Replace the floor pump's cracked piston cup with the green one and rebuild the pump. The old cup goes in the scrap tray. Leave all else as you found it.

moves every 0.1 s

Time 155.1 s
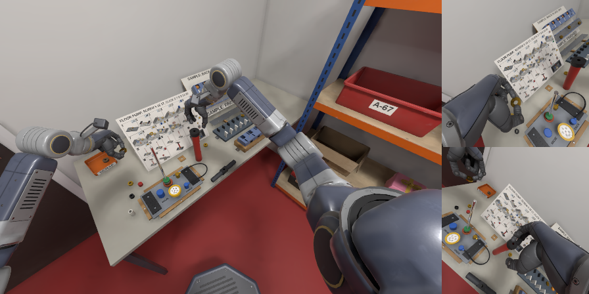C548 R473602374500600500418500558039t515520625i524574625m506573625r490540566l479539560e552591327 L409614348532594512536500407010t518471607i518437609m507455563r490457556l478458551e382600248

L541490506500503500500t499496498i501506497e504493520
L536497506t499497498r500500501e506497518
L527500505m500500501r500501501l501501501e506499514
L516501502
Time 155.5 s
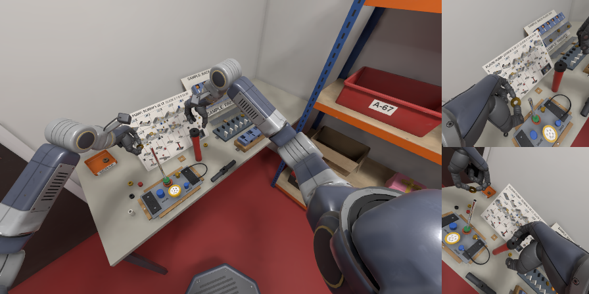C548 R473602374500600500418500558039t515520625i524574625m506573625r490540566l479539560e552591326 L422613351532594512535500406010t518471607i518437609m506455563r490457557l478459552e383598255

L506500500m500500502r500501501
hold
hold
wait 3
L500500499
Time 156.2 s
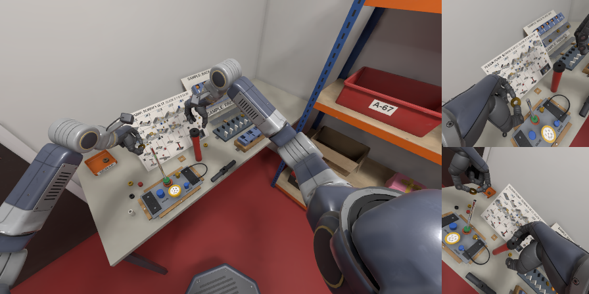C548 R473602374500600500418500558039t515520625i524574625m506573625r490540566l479539560e552591326 L423613351532594512535500406010t518471607i518437609m506455565r490458558l478459552e384599256

hold
hold
hold
L508500501
L515501503
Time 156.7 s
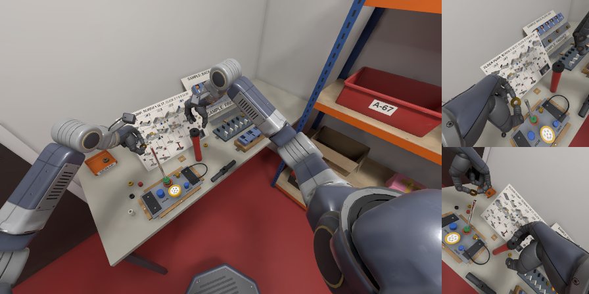C548 R473602374500600500418500558039t515520625i524574625m506573625r490540566l479539560e552591327 L425613352532594512535500406010t518471607i518437609m506455565r490458558l478459552e385599257

L516502504
L514502504
L508503502
L503504500
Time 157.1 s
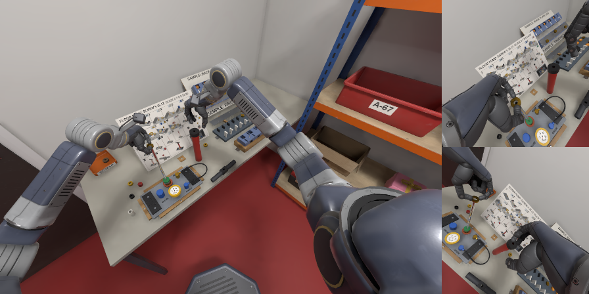C548 R473602374500600500418500558039t515520625i524574625m506573625r490540566l479539560e552591326 L429615354532594512535500406010t518471607i518437609m506455565r490458558l478459552e386599260

L501505499
L501505498
hold
L500500499
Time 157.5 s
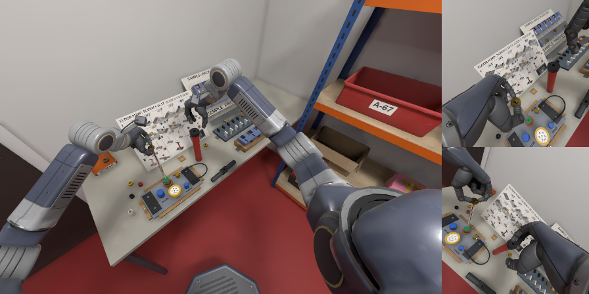C548 R473602374500600500418500557039t515520625i524574625m506573625r490540566l479539560e552591326 L430617354532594512535500406010t518471607i518437609m506455565r490458558l478459552e387600259

hold
hold
L501511499
L501524499e503510493
L500536499e505516489
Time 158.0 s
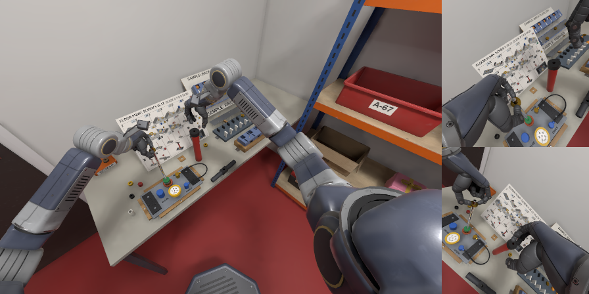C548 R473602374500600500418500558039t515520625i524574625m506573625r490540566l479539560e552591326 L430622354532594512535500406010t518471607i518437609m506455565r490458558l478459552e388603257

L500544499e509520487
L500549499e511521486
L501549499e512520487
L501550499e513519488
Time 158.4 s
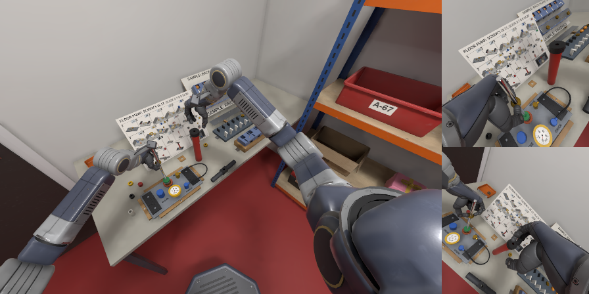C548 R473602374500600500418500558039t515520625i524574625m506573625r490540566l479539560e552591326 L430643354532594512535499406010t518471607i518437609m506455565r490458558l478459552e392612251

L500549499t499496498e512516490
L500546499t499495497i501507496m500500499r500499499e512514492
L500542499t499494497i501508496m500500498l500499499e511511495
L501533499i502509495e509508497
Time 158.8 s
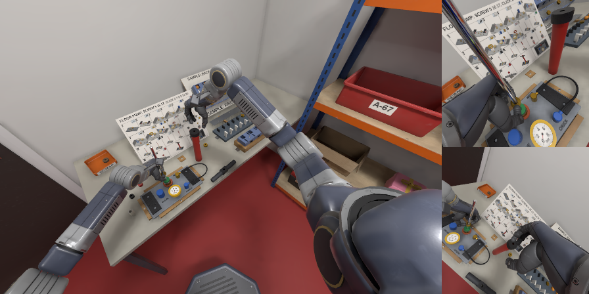C548 R473602374500600500418500558039t515520625i524574625m506573625r490540566l479539560e552591326 L430664354532594512535499406010t518471607i518437609m506455564r490457557l478459552e397618248

L501524499t500493496i502510495e506505499
L501517499i502509495r500500499
L500512499t500496498i501506497
L500507499t499497498
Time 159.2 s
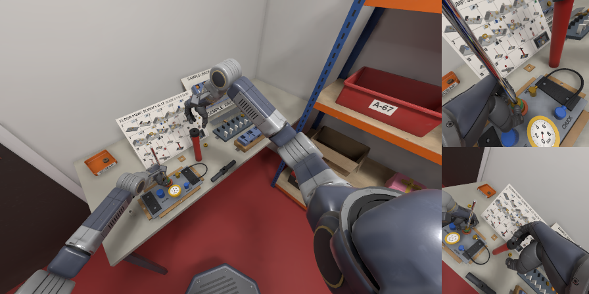C548 R473602374500600500418500558039t515520625i524574625m506573625r490540566l479539560e552591326 L430672354532594512535500406010t518471607i518437609m507455563r490457556l478458551e400620247

Lm500500501r500500501l501501501
hold
hold
L500499499t499498499i500503498
Lt500500501i500501500m500500499r500500499l500499499
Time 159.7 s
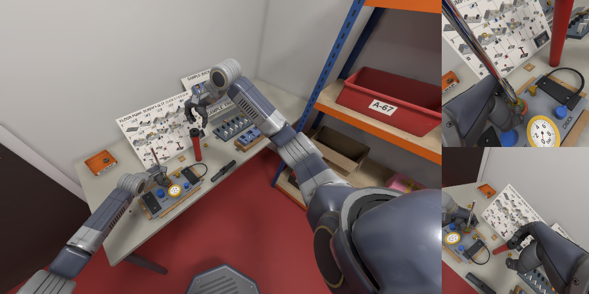C548 R473602374500600500418500557039t515520625i524574625m506573625r490540566l479539560e552591327 L430673354532594512535500406010t518471607i518437609m506455564r490457557l479459552e400620247

L500498499t500502500i500498500
L499497498t500503500i500497500
L495492497t500505500i500494500m500500501
L490487495t499505499i499492499m500501505r500500503l500501501
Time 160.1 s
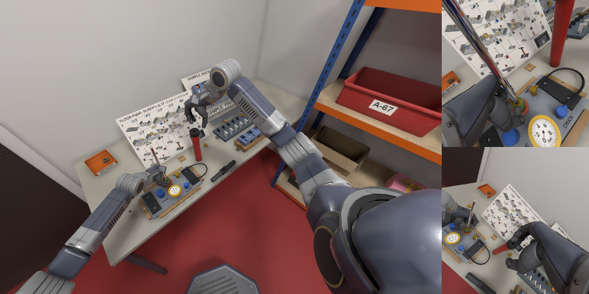C548 R473602374500600500418500558039t515520625i524574625m506573625r490540566l479539560e552591326 L429671353532594512535500406014t518474607i518434609m507455563r490457556l478458551e399620246

L479484491i499494499m500502507r500501504l501502505
L468485487m500501507r500503505l500502504e485493485
L460490484500498500500m500500506r500502506l500500504e486494481
L457496481500495500500l500501504e490497478
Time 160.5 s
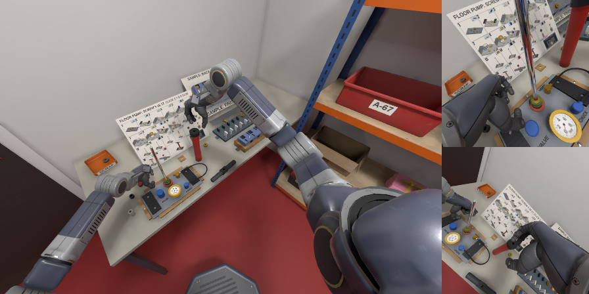C548 R473602374500600500418500557039t515520625i524574625m506573625r490540566l479539560e552591326 L416666349532594512536500407020t517477606i517428608m506457572r490460562l478460555e394618239

L456502480500493500500r500499503l501501504e495500477
L457506480500492500500m500500501r500500502e498502479
L457508480500491500500e500502480
L459511481500491500500e501502483
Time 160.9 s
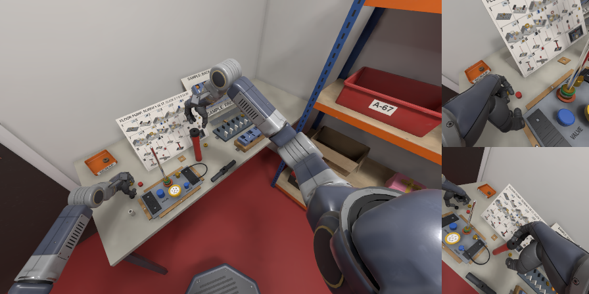C548 R473602374500600500418500557039t515520625i524574625m506573625r490540566l479539560e552591327 L399668341530594516546500411020t517477606i517428608m506457574r491460565l479461559e393619229

L469518485500493500500e502502490
L481525491500495500500
L492524496
L500518499
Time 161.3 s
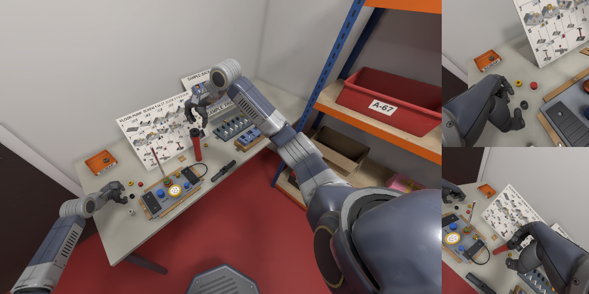C548 R473602374500600500418500558039t515520625i524574625m506573625r490540566l479539560e552591327 L387678336529594519554500416020t517477606i517428608m506457574r491460566l479461559e395620226

L502509500
hold
hold
hold
hold
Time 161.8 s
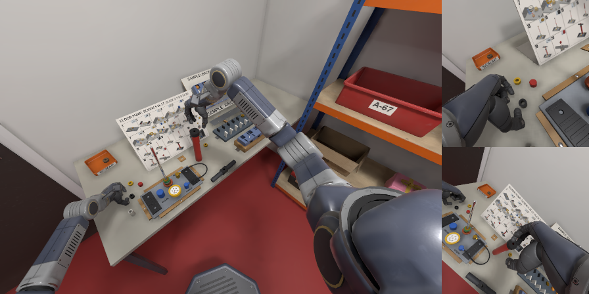C548 R473602374500600500418500558039t515520625i524574625m506573625r490540566l479539560e552591327 L387680336529594519554500416020t517477606i517428608m506457574r491460566l479461559e396621227

L506505503t500499500i500501500
L510511505
L508513504
L504512501
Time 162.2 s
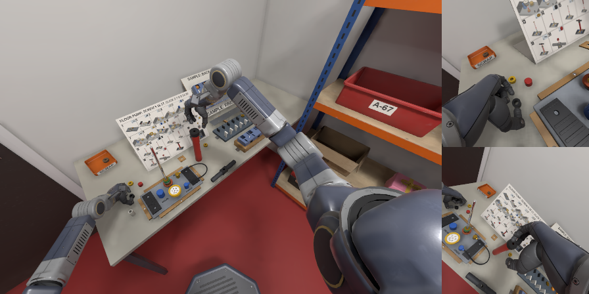C548 R473602374500600500418500558039t515520625i524574625m506573625r490540566l479539560e552591326 L389685338529594519554500416019t517477606i517429608m506457574r491460566l479461559e397622229

L501507499
hold
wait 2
Lt500497500i500504500
Lt501496500i501505500
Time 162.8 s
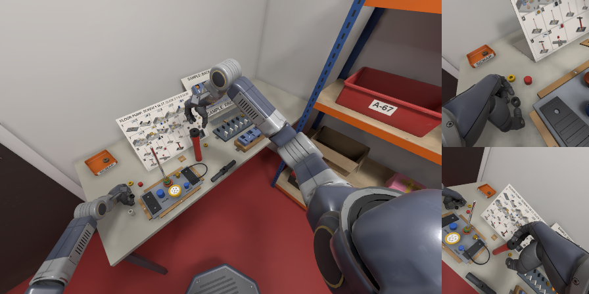C548 R473602374500600500418500557039t515520625i524574625m506573625r490540566l479539560e552591327 L390686338529594519554500416018t517476606i517430608m506457574r491460566l479461559e398622229

Li501505500
Lt501497500i501505500
Lt500498500i500505500
Lt500498500i500505500
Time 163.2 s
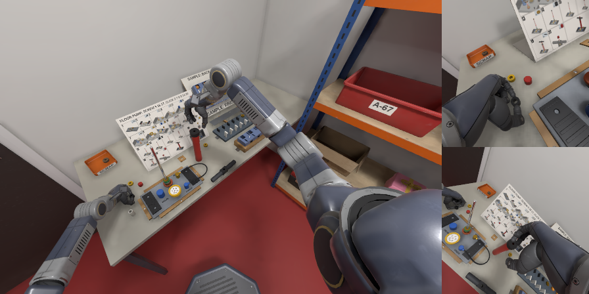C548 R473602374500600500418500558039t515520625i524574625m506573625r490540566l479539560e552591327 L390686338529594519554500416010t518472606i518437608m506457574r491460566l479461559e398622229

Lt500498500i501505500
Lt500497500i501505500
Lt500497498i501504498
Lt501487494i502511493m500500498r500499498l500499498
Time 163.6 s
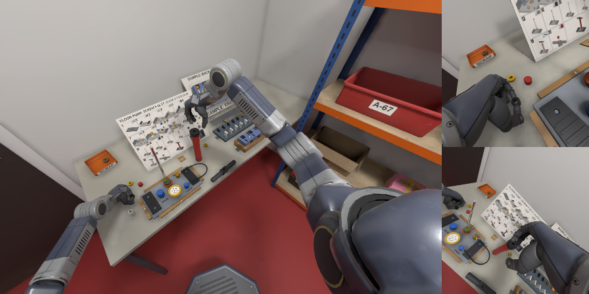C548 R473602374500600500418500558039t515520625i524574625m506573625r490540566l479539560e552591327 L390686338529594519554500416007t517471607i518440608m507457574r491460566l479461559e398622229

Lt502479489i503518487m500500497r500500497l500500497
Lt502478488i504520485m500500497
L501498499t503477486i504523484m500500497r499500497l501500498
L501487499m500500497r499500497l501499498
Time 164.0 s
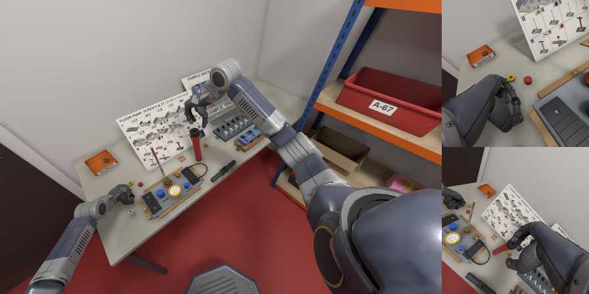C548 R473602374500600500418500558039t515520625i524574625m506573625r490540566l479539560e552591327 L390686338529594519554500416006t518469607i519439608m507457571r490460563l479461556e398622229

L501473500t503477486m500500497l501499498e492495498
L502459500m500500497r500500497l500500498e489492497
L504451500e488490499
L507448502500502500500m500500497r500499497l500500498
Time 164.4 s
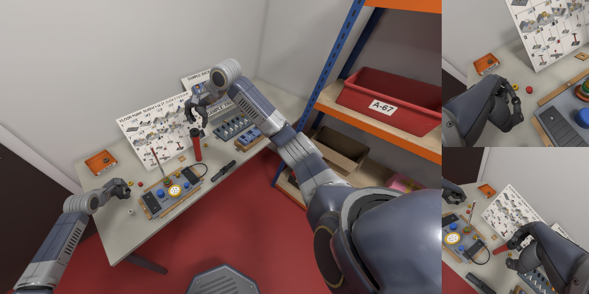C548 R473602374500600500418500557039t515520625i524574625m506573625r490540566l479539560e552591327 L390670338529594519554500416006t519469607i519439609m507457567r490460559l479460554e394620227

L511448504500504500500
L515448505500506500500
L516449506499506500500m500499498r500499498l500499499e481480515
L517450507499506500500e480478518
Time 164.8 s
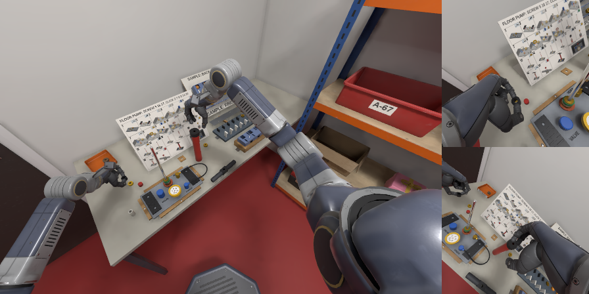C548 R473602374500600500418500557039t515520625i524574625m506573625r490540566l479539560e552591327 L396648341530594517548500412006t519469607i519439609m507456564r490459557l479460552e388613231

L518450507500506500500e483478519
L518450506500506499500m500499499r500498499l500499499e485477520
L518450506500506499500e487475522
L522452508500506500500e489475525
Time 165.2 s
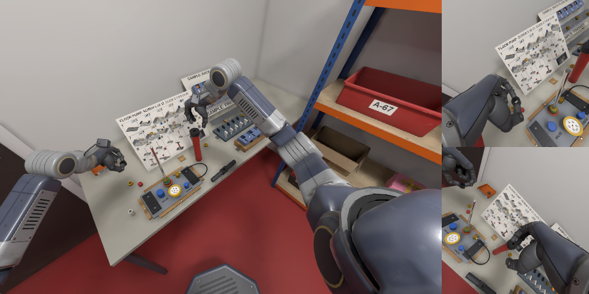C548 R473602374500600500418500558039t515520625i524574625m506573625r490540566l479539560e552591327 L403626344531594514540500408007t519469607i519439609m507455563r490457556l478458551e381603239

L527457510500506500500e493475528
L532471512e499482528
L535484513e504489527
L531494510e506495522
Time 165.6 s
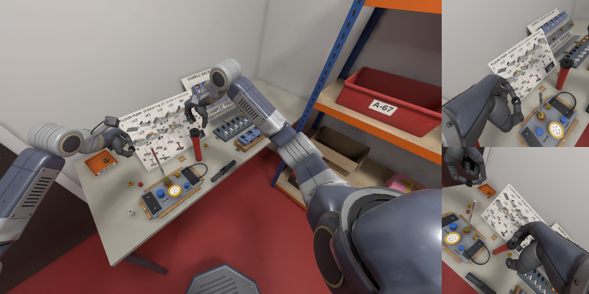C548 R473602374500600500418500558039t515520625i524574625m506573625r490540566l479539560e552591327 L415613348532594512535500406007t519469607i519439609m507455563r490457556l478458551e380595251

L522500507
L511501503
hold
hold
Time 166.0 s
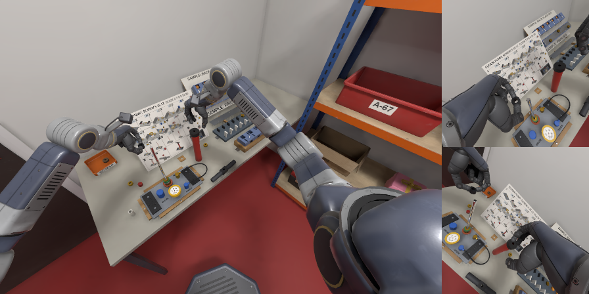C548 R473602374500600500418500558039t515520625i524574625m506573625r490540566l479539560e552591326 L423613351532594512535500406007t519469607i519439609m507455563r490457556l478458551e381594255

hold
hold
L508500502
L515501504
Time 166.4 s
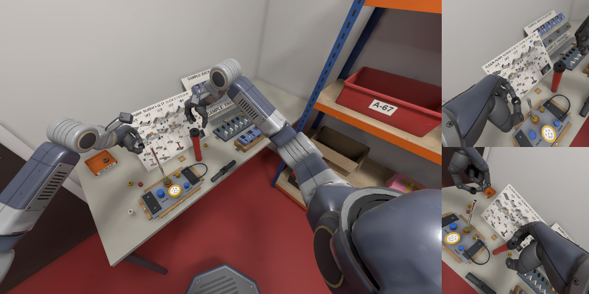C548 R473602374500600500418500557039t515520625i524574625m506573625r490540566l479539560e552591327 L424613352532594512535500406007t519469607i519439609m507455563r490457556l478458551e382595256

L516502504
L514502503
L508503502
L504505500
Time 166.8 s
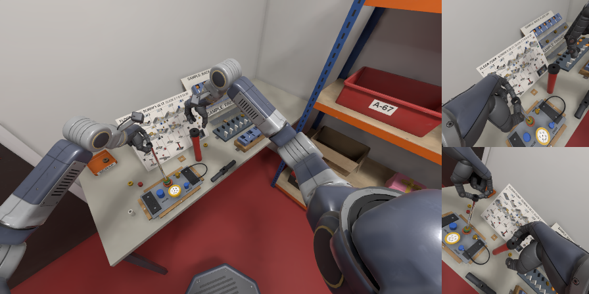C548 R473602374500600500418500558039t515520625i524574625m506573625r490540566l479539560e552591326 L429614353532594512535500406007t519469607i519439609m507455563r490457556l478458551e384595259

L501506499
L500505499
hold
hold
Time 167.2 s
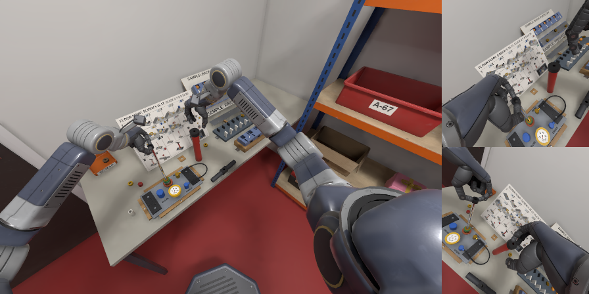C548 R473602374500600500418500557039t515520625i524574625m506573625r490540566l479539560e552591326 L429616353532594512535500406007t519469607i519439609m507455563r490457556l478458551e384596259

hold
L501512499e500504496
L501527499e503512492
L500541499e507520489
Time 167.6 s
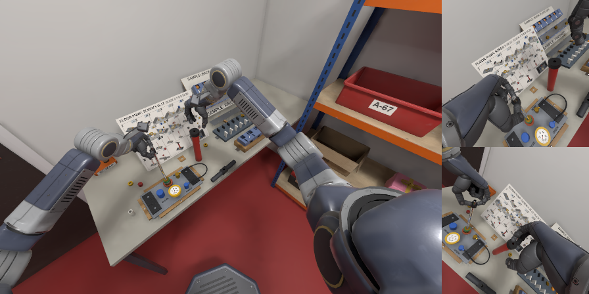C548 R473602374500600500418500558039t515520625i524574625m506573625r490540566l479539560e552591326 L429624354532594512535500406007t519469607i519439609m507455563r490457556l478458551e385599257

L500549499e510524487
L500553499e511524487
L501553499e512522488
L501552499e513520490
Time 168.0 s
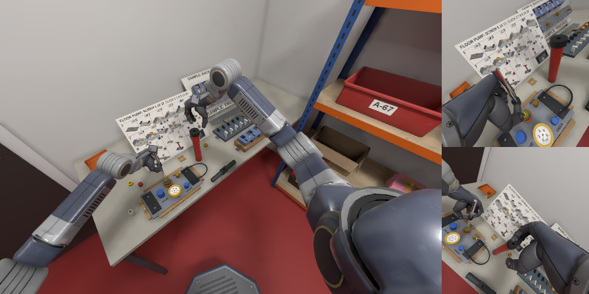C548 R473602374500600500418500557039t515520625i524574625m506573625r490540566l479539560e552591327 L429645354532594512535499406007t519469607i519439609m507455563r490457556l478458551e389609251

L501551499e513518491
L501545498e512514494
L500537499
L500527499
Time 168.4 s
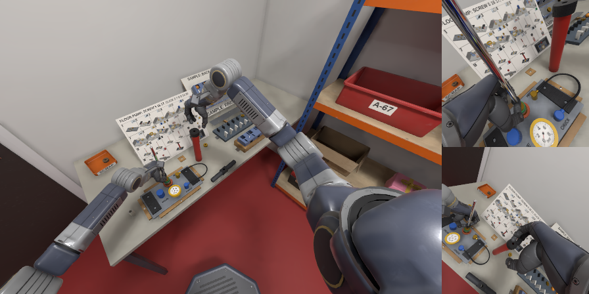C548 R473602374500600500418500558039t515520625i524574625m506573625r490540566l479539560e552591326 L429667354532594511535499406007t519469607i519439609m507455563r490457556l478458551e395615248

L501519499
L500514498
L500511498
L499511497
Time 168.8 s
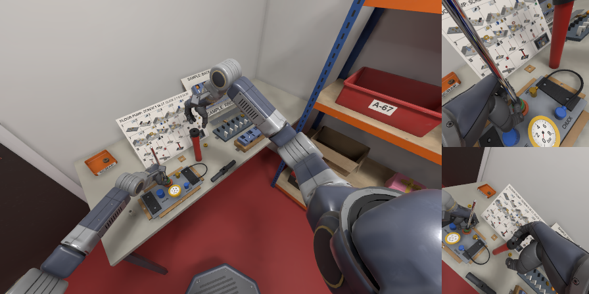C548 R473602374500600500418500557039t515520625i524574625m506573625r490540566l479539560e552591327 L429671354532594513535501406007t519469607i519439608m507455563r490457556l478458551e396618248

L499514496
L499514496
hold
L500510497
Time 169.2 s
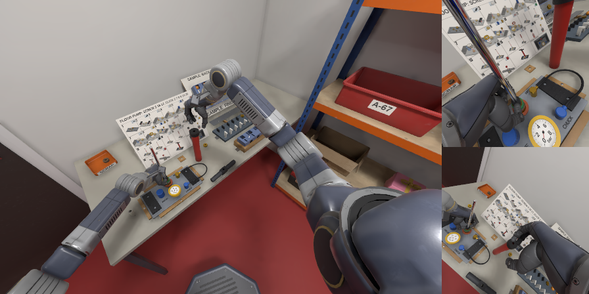C548 R473602374500600500418500557039t515520625i524574625m506573625r490540566l479539560e551591327 L429672354532594514535501406007t520469606i519439608m507455563r490457556l478458551e396618248

L500506498
L500502499
L501499499499500500500e497496504
L501498499e497496503
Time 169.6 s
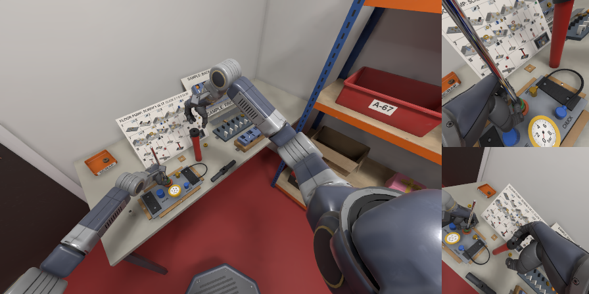C548 R473602374500600500418500557039t515520625i524574625m506573625r490540566l479539560e552591327 L429671354532594512535500406007t519469607i519439608m507455563r490457556l478458551e396617248

hold
hold
hold
hold
hold
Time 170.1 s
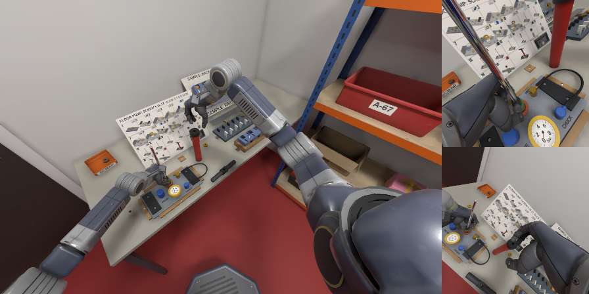C548 R473602374500600500418500558039t515520625i524574625m506573625r490540566l479539560e552591326 L429671353532594512535500406007t519469607i519439609m507455563r490457556l478458551e396617248

Lt500487493i502513493
Lt500500499i500501500
Lt500502500i500499500
Lt500504501i500497500
Lt500505501i500496499
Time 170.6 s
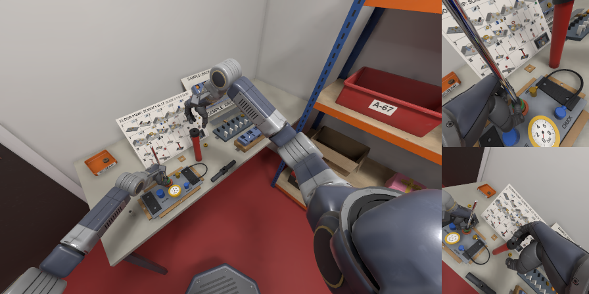C548 R473602374500600500418500558039t515520625i524574625m506573625r490540566l479539560e552591326 L429671354532594512535500406010t519471607i518438609m507455563r490457556l478458551e396617248

Lt499508499i499491499m500501503r500501502l500501501
Lt498506499m500501506r500504504l501503503
Lt498503499i499495500r500501505l501502505
Lt499500500i499499500m500500506r500501503
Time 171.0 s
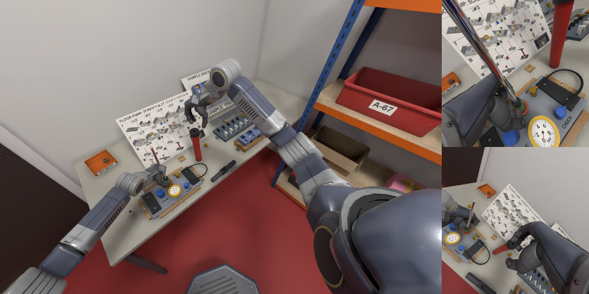C548 R473602374500600500418500558039t515520625i524574625m506573625r490540566l479539560e552591326 L429671354532594512535500406021t518478607i517429608m507456568r490460559l478461554e396617248

Lm500500506r500499505l500500502
L500499499l500500502
hold
L500498499r500500502
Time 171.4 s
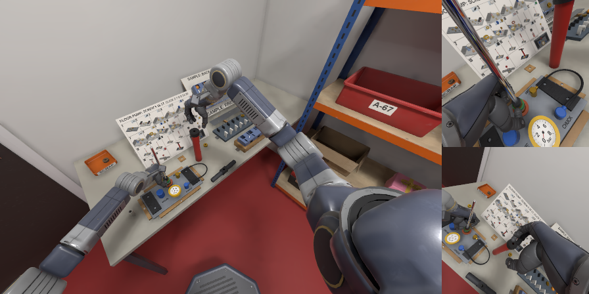C548 R473602374500600500418500558039t515520625i524574625m506573625r490540566l479539560e552591326 L429671354532594512535500406020t517477607i517429608m507456573r490459564l478461556e396617248

Ll500500502
L497495498
L492489496r500501501
L482485492l501500501
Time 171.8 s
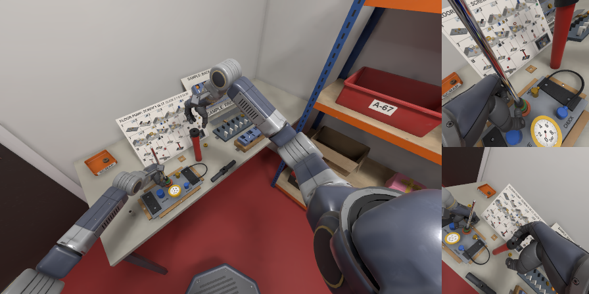C548 R473602374500600500418500558039t515520625i524574625m506573625r490540566l479539560e552591326 L428669353532594512535500406020t517477607i517429608m507456574r490459565l478461559e395616247

L470483487
L464487479500501500500e483492477
L464495470500503500500e484493469
L466503463500505500500e488495463
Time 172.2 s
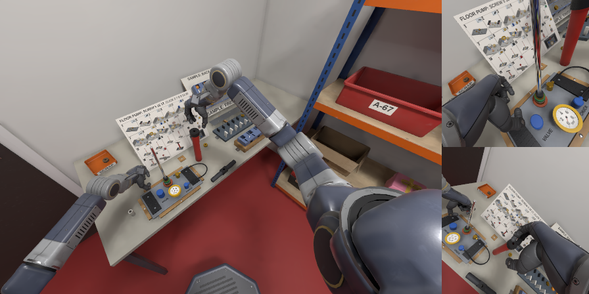C548 R473602374500600500418500557039t515520625i524574625m506573625r490540566l479539560e552591326 L413664344532594512533500406020t517477607i517429608m507456574r490460566l479461559e389614236

L469507459500506500500e492495461
L471509458500506500500e494495462
L472511458499507500500
L477516462499506500500
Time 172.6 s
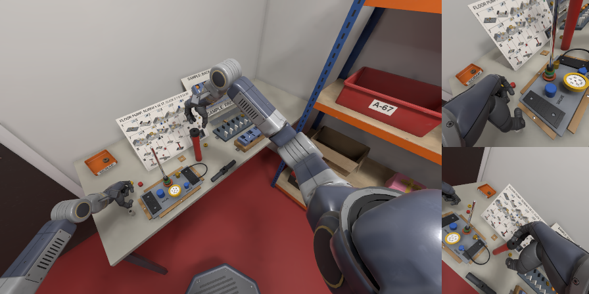C548 R473602374500600500418500557039t515520625i524574625m506573625r490540566l479539560e552591327 L401667329533594510526501403020t517477607i517429608m507456574r490460566l479461559e386612218

L483524471500504500500
L492526482500503500500
L499523492
L502515497
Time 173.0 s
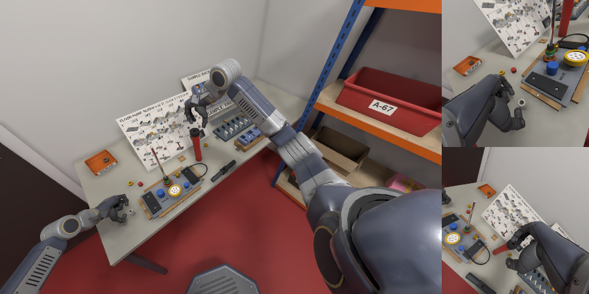C548 R473602374500600500418500557039t515520625i524574625m506573625r490540566l479539560e552591327 L395678318533594507520501402020t517477607i517429608m507456574r490460566l479461559e390614212

L503506499
hold
hold
hold
hold
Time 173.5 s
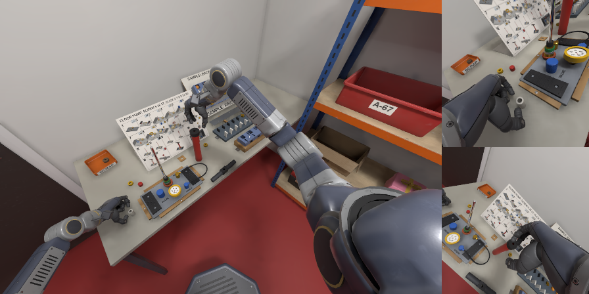C548 R473602374500600500418500558039t515520625i524574625m506573625r490540566l479539560e552591327 L396680318533594507520500402020t517477607i517429608m507456574r490460566l479461559e390615212

L505506500t499498499i500502499e499500504
L509512500t500495498i501505498m500501499r500500498l500500499
L508513500t500498499i501502499m500501501r499500500l500500501
L504512499t500496499i500503499m500500499r500500499l500500499
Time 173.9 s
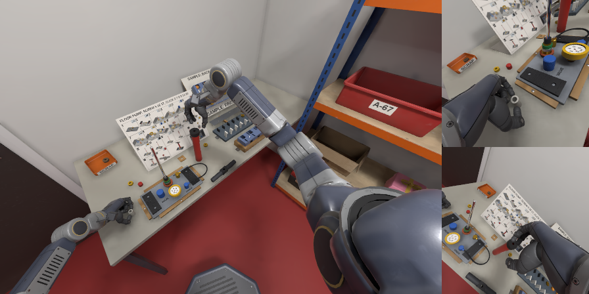C548 R473602374500600500418500558039t515520625i524574625m506573625r490540566l479539560e552591327 L398684318533594507520500402014t517474605i518433606m507457573r490460565l479461559e391616213

L502507499t500501501i500498501m500500501r500500501l500500501
L501502499i499498501
hold
hold
Rt500492500i500508500m500508500 Lt500495500i500505500
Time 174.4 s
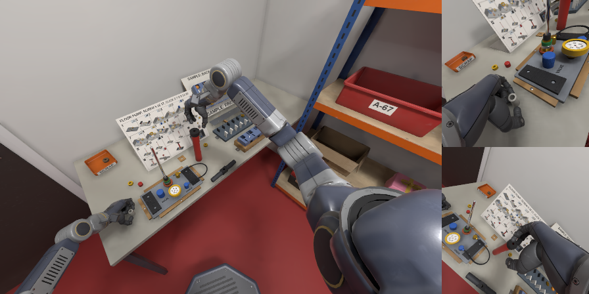C548 R473602374500600500418500558039t515520625i524574625m506573625r490540566l479539560e552591327 L398686318533594507520500402016t517475606i517431607m507457574r490460566l479461560e392616214

hold
hold
Li501505500
hold
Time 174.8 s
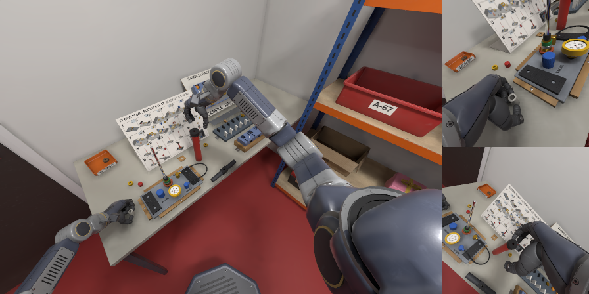C548 R473602374500600500418500558054t515512625i524581625m506581625r490540566l479539560e552591327 L398686318533594507520500402008t517470606i518436608m507457574r490460566l479461560e392616214

Lt500499500i500505500
Lt500498500i500505500
Lt500497500i500502500
Lt501499499i501502499
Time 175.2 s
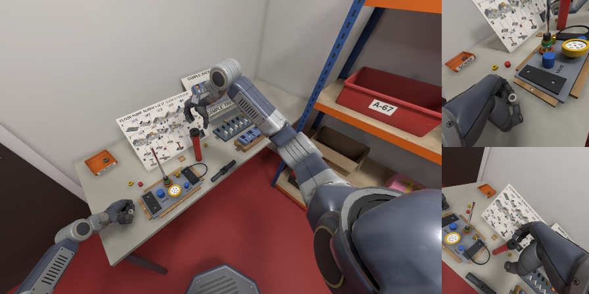C548 R473602374500600500418500558054t515512625i524581625m506581625r490540566l479539560e552591327 L398686318533594507520500402006t517469607i518440608m507457574r490460566l479461560e392616214

Lt501496497i501504497m500500497r500500497l500500498
Lt501494497i501507496l501500497
Lm500500497r500500497
R499502503 L501492499t500493497i501509496m500500497r500500497l501499497
